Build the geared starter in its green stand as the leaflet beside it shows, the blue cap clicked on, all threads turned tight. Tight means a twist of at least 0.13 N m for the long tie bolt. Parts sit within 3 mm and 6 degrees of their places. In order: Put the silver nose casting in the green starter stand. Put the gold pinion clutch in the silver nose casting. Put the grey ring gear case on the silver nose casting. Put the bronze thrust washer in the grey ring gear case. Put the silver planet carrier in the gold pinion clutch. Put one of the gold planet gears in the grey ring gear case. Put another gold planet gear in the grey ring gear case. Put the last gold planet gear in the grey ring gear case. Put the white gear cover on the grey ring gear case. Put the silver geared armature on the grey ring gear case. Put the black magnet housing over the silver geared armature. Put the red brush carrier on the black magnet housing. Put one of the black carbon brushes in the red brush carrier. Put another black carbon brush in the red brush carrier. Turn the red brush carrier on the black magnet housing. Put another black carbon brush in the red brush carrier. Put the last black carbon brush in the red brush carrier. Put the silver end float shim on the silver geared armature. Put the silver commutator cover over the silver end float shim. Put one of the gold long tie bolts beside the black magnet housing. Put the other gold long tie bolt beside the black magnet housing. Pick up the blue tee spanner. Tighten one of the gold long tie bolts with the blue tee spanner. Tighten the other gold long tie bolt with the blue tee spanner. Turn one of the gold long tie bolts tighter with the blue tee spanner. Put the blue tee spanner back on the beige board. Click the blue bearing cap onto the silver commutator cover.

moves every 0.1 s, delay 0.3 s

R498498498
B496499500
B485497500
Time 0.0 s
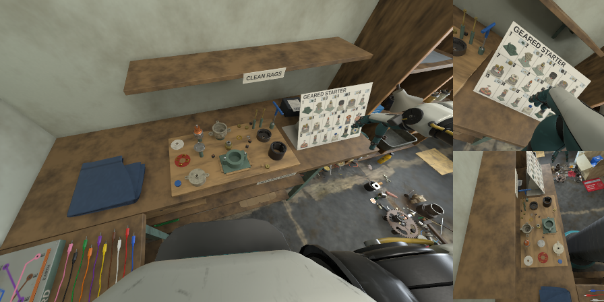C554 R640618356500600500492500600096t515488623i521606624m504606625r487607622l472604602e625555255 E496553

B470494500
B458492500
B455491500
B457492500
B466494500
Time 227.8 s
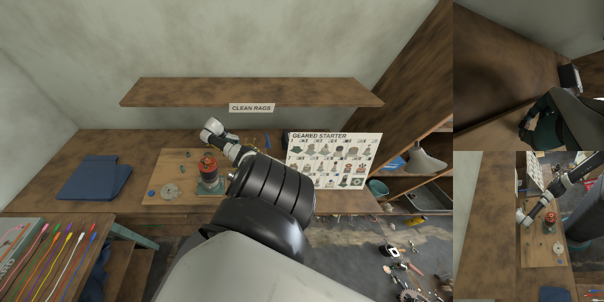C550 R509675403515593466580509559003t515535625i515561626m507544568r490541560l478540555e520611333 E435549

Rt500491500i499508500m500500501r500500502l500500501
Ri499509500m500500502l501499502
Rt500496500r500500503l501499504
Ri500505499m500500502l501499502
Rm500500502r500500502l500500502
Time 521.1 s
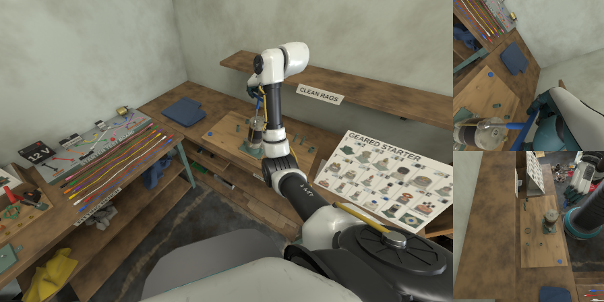C550 R533585392526592531424499566030t512516624i515577625m507544574r490540566l479539560e541601315 E485550

R499497498501505500500
R499497499501512501500t511505500i497496500
R498497499500517501500t511506500
R498497499500519501500
R498498499500516501500t511506500
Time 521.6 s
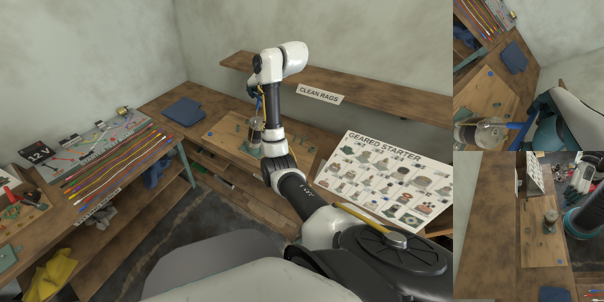C550 R532585392527592530426500568029t514516624i515577625m507544574r490540566l479539560e540601315 E485550

hold
R499498498501504500500
Rt512507499i498496499
hold
R499498498501499500500t506509499i499492499
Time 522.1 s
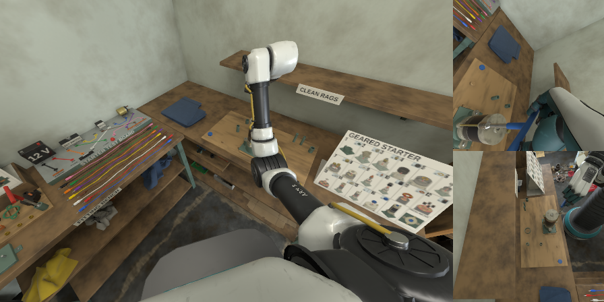C550 R532585392531592522442500582029t514516625i515577626m507544574r490540566l479539560e532601315 E485550

R499497498501488500500t502506500i500494500
R500497497501475500500t501505500
R501498497502467499500t501505500
R501499496502464499500t501514497i502484496m500500499r500501499l500500499
R500499496502463499500t502527492i504473491m500500497r500500497l500500497
R500499496502463500500t500498501i500503501m500500501r500500501l501500500
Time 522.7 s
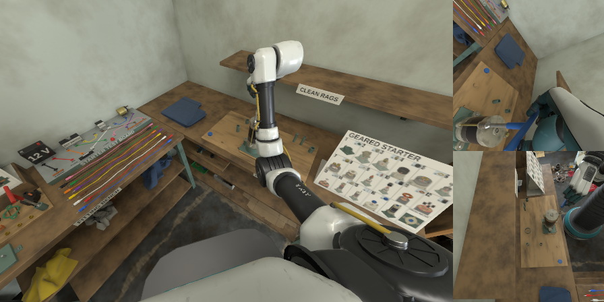C550 R533585392526592530425500566023t515520624i515573626m507544574r490540566l479539560e543601316 E485550

R500499497502463500500t500489502i498514503
R501498497501465500500t500486503i497517503r500500502l500500502
R500498498500477501500t500495501i499505501
hold
Ri500497500
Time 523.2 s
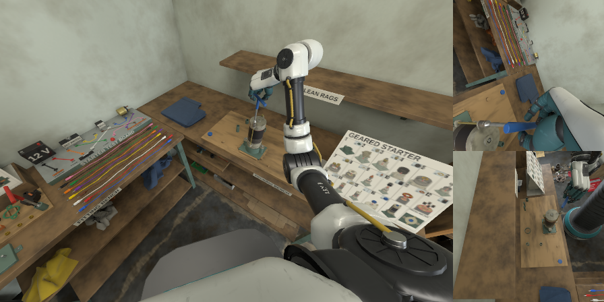C550 R532585391507590542401501515013t515527624i516567625m507543574r490540566l479539559e558597317 E485550

hold
R499498498500500500500
Rt500506500i500493500
hold
Rt500506500i501493500
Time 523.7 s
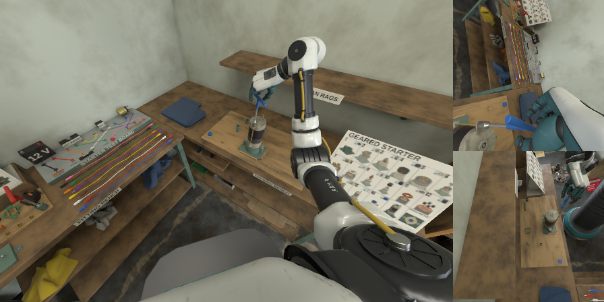C550 R532585391498590543400500495021t515522625i515571626m507543574r490540566l478539560e561594318 E485550

Rt500506500i501493500
Rt500505500i501493500
Rt500506500i501493500
Rt500506500i501493500
Rt500506499i501493499
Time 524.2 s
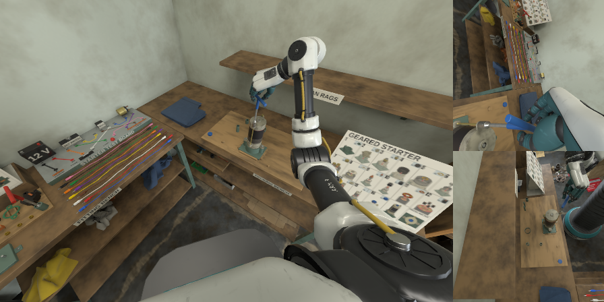C550 R532585391498590543400500495007t515530625i516562626m507543574r490540566l478539560e561594318 E485550

Rt500504498i500495498
Rt500508497i501492496m500500498r500500498l501500498
Rt501510497i502490496m500500497r500500497
Rm500500497r500500497l501500497
R499495498i501491497m500500497r500500497
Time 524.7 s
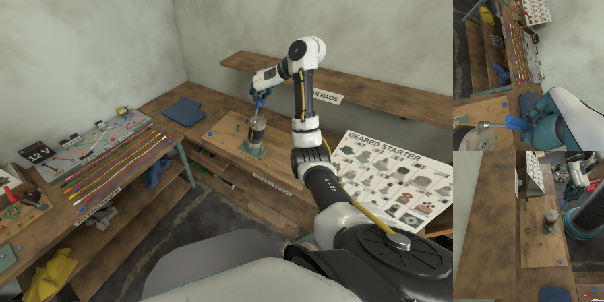C550 R532585391498590543400500495001t515534625i516556626m507544574r490540566l478539560e561594318 E485550

R499490498m500500497r500500497l500500498
R499486498m500500497r500500497l500500498
R498484498
R498486498m500500497r500500497l500501498
R499491498
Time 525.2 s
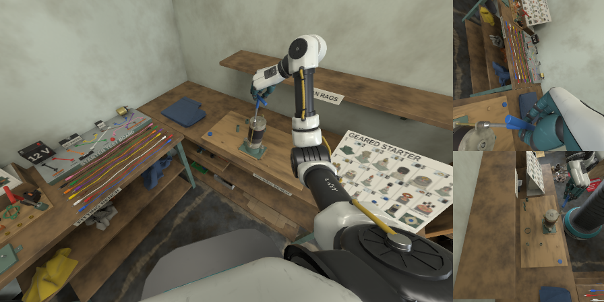C550 R532583391497590543400500495000t515534624i516556626m507544569r490540561l479540555e561592318 E485550

Rm500500497r500501498l500501498
R500497499
R499497499m500500497r499501498l500501498
hold
R501497498501501500500
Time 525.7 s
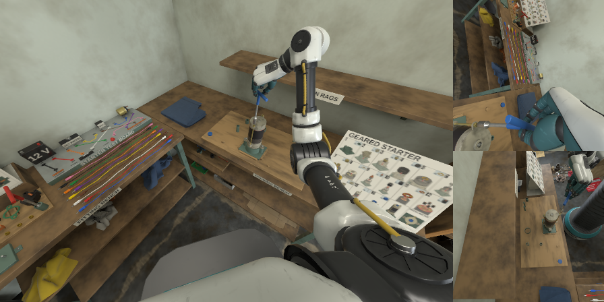C550 R532580391498590543400500495000t515534624i516556626m507544565r491540558l479541553e561591320 E485550

R506497497501502500500m500501499r500502499
R512498497500504499500
R516499497500505499500
R521500496500507500500
R525501496501509500500
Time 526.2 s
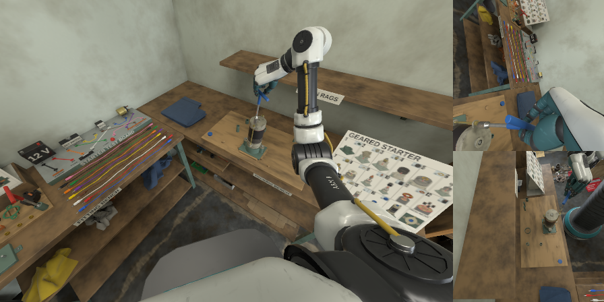C550 R534579391498590543400500497001t515534624i516556626m507545563r490542556l478542551e562591319 E485550

R531502497501511500500
R534505497501511499500
R537508498501513499500
R539511498501514499500
R541514499501515499500
